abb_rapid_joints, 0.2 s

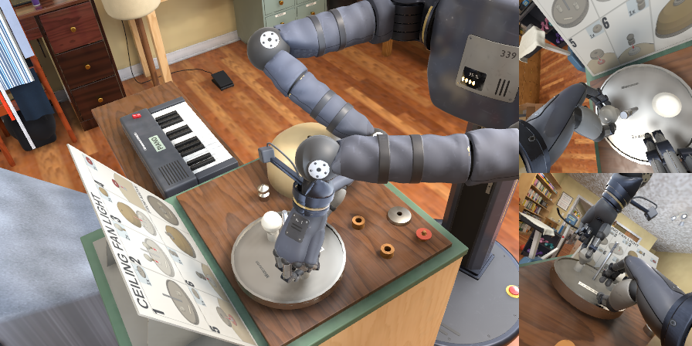R joints 89 34 -125 126 -7 -97 125, 543 -131 61, 68 -2 -73, 72 -15 67, 19, tips 15 30 124, 23 64 125, 6 64 125, -10 40 66, -21 39 60. L joints 92 -6 -92 47 78 -80 57, 631 -76 91, -33 -1 -94, -94 -5 33, 34, tips 15 -23 124, 24 -72 126, 7 -71 125, -10 -40 58, -21 -40 52. Torso joints 658. Camera 1018 266 778, -49 -55 -67, -68 73 -9
T_ROB_R: MoveAbsJ [89.2,34.2,-125.0,125.8,-7.4,-97.2,124.8], vmax, fine, tool0;
T_ROB_R: g_MoveTo 18.7;
T_ROB_R: Set_thumb [15.0,30.3,123.6];
T_ROB_R: Set_index [23.4,63.9,125.3];
T_ROB_R: Set_middle [6.1,64.0,125.2];
T_ROB_R: Set_ring [-9.7,40.4,66.2];
T_ROB_R: Set_little [-21.5,39.2,59.6];
T_ROB_L: MoveAbsJ [92.1,-6.0,-92.2,47.0,78.4,-80.3,57.1], vmax, fine, tool0;
T_ROB_L: g_MoveTo 33.8;
T_ROB_L: Set_thumb [15.4,-22.5,124.3];
T_ROB_L: Set_index [24.3,-71.6,125.6];
T_ROB_L: Set_middle [6.6,-71.1,125.2];
T_ROB_L: Set_ring [-9.5,-40.5,57.9];
T_ROB_L: Set_little [-21.0,-39.8,52.4];
Set_torso [657.9];

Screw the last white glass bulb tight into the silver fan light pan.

T_ROB_R: MoveAbsJ [88.6,34.0,-125.5,124.9,-7.4,-96.6,124.9], vmax, fine, tool0;
T_ROB_R: g_MoveTo 41.3;
T_ROB_R: Set_thumb [13.2,7.6,125.4];
T_ROB_R: Set_index [23.6,64.2,126.1];
T_ROB_R: Set_middle [6.1,64.3,126.0];
T_ROB_R: Set_ring [-9.8,40.6,66.5];
T_ROB_R: Set_little [-21.2,39.1,60.1];
T_ROB_L: MoveAbsJ [90.3,-4.7,-88.1,46.4,80.8,-75.7,27.7], vmax, fine, tool0;
T_ROB_L: g_MoveTo 19.4;
T_ROB_L: Set_thumb [15.7,-33.1,122.3];
T_ROB_L: Set_index [23.2,-64.2,124.0];
T_ROB_L: Set_middle [6.1,-66.5,123.9];
T_ROB_L: Set_ring [-9.6,-41.0,56.9];
T_ROB_L: Set_little [-20.9,-40.3,52.0];
